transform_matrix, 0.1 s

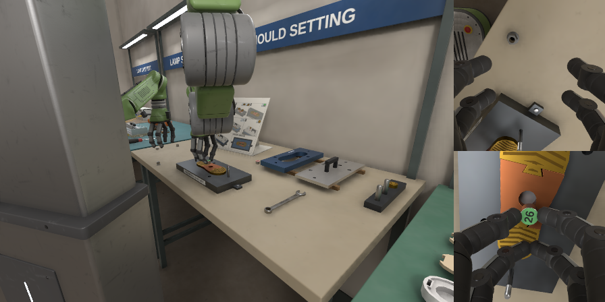R 412 -25 62, 1 0 -100, -93 36 -1, 13, tips 18 -14 147, 18 15 147, -18 6 146, -18 -6 146. L 480 199 100, 0 -1 -100, 100 2 0, 70, tips 18 43 147, 18 -43 147, -18 -43 147, -18 43 147. Base. Camera -314 -347 325, 91 29 -29, 29 -96 -3
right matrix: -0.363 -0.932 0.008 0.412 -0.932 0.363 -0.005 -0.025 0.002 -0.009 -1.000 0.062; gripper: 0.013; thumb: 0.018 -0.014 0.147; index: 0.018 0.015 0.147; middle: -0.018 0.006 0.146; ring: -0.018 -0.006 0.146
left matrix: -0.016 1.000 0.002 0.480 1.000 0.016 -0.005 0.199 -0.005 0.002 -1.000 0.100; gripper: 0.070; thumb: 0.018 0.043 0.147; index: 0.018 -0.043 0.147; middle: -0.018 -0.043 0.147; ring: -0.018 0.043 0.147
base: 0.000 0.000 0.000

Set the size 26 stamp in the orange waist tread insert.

right matrix: -0.386 -0.923 0.007 0.412 -0.923 0.386 -0.006 -0.033 0.003 -0.008 -1.000 0.054; gripper: 0.000; thumb: 0.018 -0.008 0.145; index: 0.018 0.005 0.143; middle: -0.018 -0.001 0.143; ring: -0.018 0.001 0.142
left matrix: -0.016 1.000 0.003 0.480 1.000 0.016 -0.004 0.199 -0.004 0.002 -1.000 0.100; index: 0.018 -0.044 0.147; ring: -0.018 0.042 0.147
